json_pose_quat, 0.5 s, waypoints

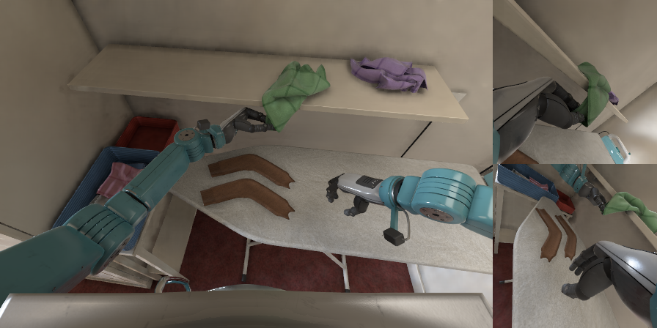R 333 -236 1022, 0 0 -100, 82 58 0, 31, tips 15 24 125, 21 70 126, 4 70 126. L 525 -68 1111, -21 -98 0, -98 21 0, 0, tips 15 -39 124, 21 -47 124, 4 -46 125. Base. Head 0 54. Camera 97 0 1527, 58 0 -81, 0 -100 0
{"right": {"position": [0.333, -0.236, 1.022], "rotation": [0.000, -0.459, -0.888, -0.001], "gripper": 0.031, "thumb": [0.015, 0.024, 0.125], "index": [0.021, 0.070, 0.126], "middle": [0.004, 0.070, 0.126]}, "left": {"position": [0.525, -0.068, 1.111], "rotation": [0.553, 0.444, -0.549, 0.443], "gripper": 0.000, "thumb": [0.015, -0.039, 0.124], "index": [0.021, -0.047, 0.124], "middle": [0.004, -0.046, 0.125]}, "base": [0.000, 0.000, 0.000], "head": [-0.001, 0.950]}

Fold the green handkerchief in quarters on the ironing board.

{"right": {"thumb": [0.015, 0.023, 0.125], "index": [0.021, 0.069, 0.125], "middle": [0.004, 0.071, 0.126]}, "left": {"position": [0.497, -0.052, 1.111], "rotation": [0.536, 0.449, -0.571, 0.430], "thumb": [0.019, -0.071, 0.108], "index": [0.018, -0.027, 0.113], "middle": [0.005, -0.037, 0.119]}}
